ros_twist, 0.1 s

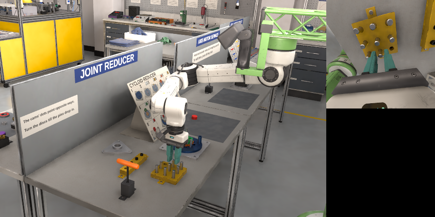R 656 296 902, 0 0 -100, 98 -20 0, 22. Base. Camera 364 1418 1570, 27 -89 -36, -95 -31 4

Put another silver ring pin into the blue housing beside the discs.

twist: {linear: {x: 0.000, y: 0.000, z: 0.000}, angular: {x: 0.00, y: 0.00, z: 0.00}}
gripper: {position: 0.002}
cmd_vel: {linear: {x: 0.000, y: 0.000}, angular: {z: 0.00}}
